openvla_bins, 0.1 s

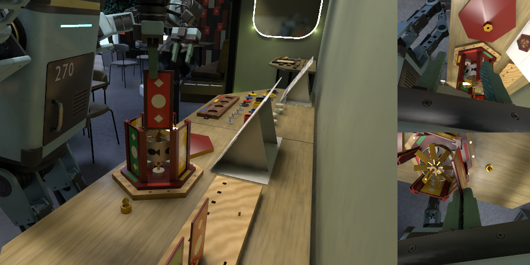R -113 -148 701, -5 93 36, 14 37 -92, 3. L -71 -295 1132, -20 98 -3, 91 18 -37, 50. Base. Camera 468, 4 -93 -37

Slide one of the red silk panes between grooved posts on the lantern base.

128 130 129 128 128 128 0 128 128 128 128 128 128 117 128 128 128
